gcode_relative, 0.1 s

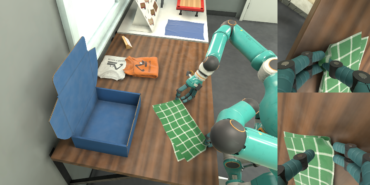R 492 -160 30, 46 25 -85, -75 -41 -52, 30, tips 0 -24 145, 12 23 147, -12 23 147. L 365 79 21, 46 24 -85, 75 40 52, 0, tips 0 4 142, 12 -6 144, -12 -7 144. Base. Camera 594 598 825, 11 -69 -72, -98 -17 1

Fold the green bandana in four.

T1 G91 G1 X-2.0 Y-1.0 Z4.7 A0.1 B0.8 C-0.5 S33.4
T1 M100 (thumb) 0.0 -1.2 0.0
T1 M100 (index) 0.0 1.0 0.0
T1 M100 (middle) 0.0 1.0 0.0
